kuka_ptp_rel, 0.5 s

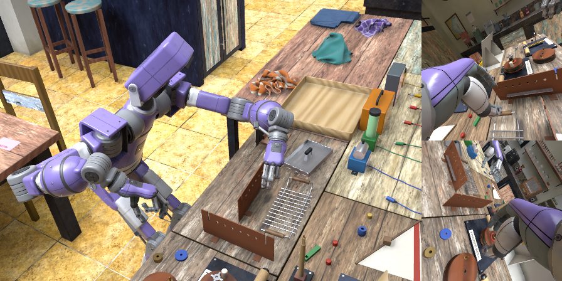R joints 110 104 -52 122 106 -63 -24, 420 -381 243, 28 -16 -95, 75 65 11, 42, tips 15 18 125, 24 75 126, 6 75 125, -10 40 66. L joints 111 15 -51 62 94 -69 -28, 644 -50 200, -1 -35 -94, -37 87 -32, 43, tips 15 -18 125, 24 -76 126, 7 -76 126, -10 -40 66. Torso joints 323. Base. Camera 1078 -996 1153, -45 66 -60, 85 51 -8

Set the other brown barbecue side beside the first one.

R: PTP_REL {A1 0.02, A2 -0.02, A3 0.04, A4 -0.07, A5 0.04, A6 -0.05, A7 -0.04}
R: GRIP(42.0)
L: PTP_REL {A1 11.48, A2 -12.97, A3 -15.42, A4 -4.67, A5 -1.85, A6 2.16, A7 -5.47}
L: GRIP(42.9)
